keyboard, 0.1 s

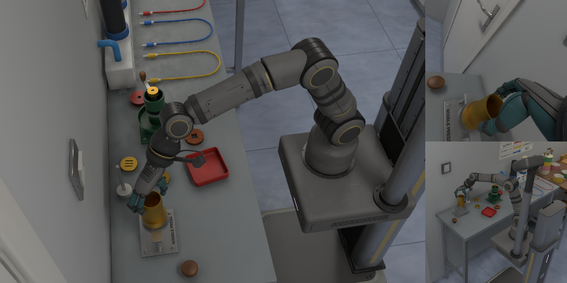R -149 961 579, 0 100 2, -71 2 -71, 55, tips 13 5 105, 18 72 106, 3 73 105. Base. Camera 1118, -1 79 62, 100 1 0

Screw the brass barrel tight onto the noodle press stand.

> q9 x4 thumb 0 3 0 index 0 -2 0 middle 0 -3 0
